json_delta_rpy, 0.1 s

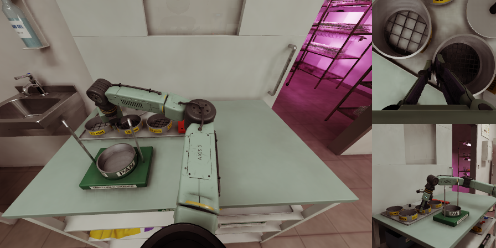R 771 325 44, 31 20 -93, 52 -85 0, 7. Base. Head -3 40. Camera 241 -4 489, 76 -4 -64, -5 -100 0

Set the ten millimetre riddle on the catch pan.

{"arm": {"position": {"x": -0.2, "y": -0.3, "z": 7.9}, "grip": 0.00}}
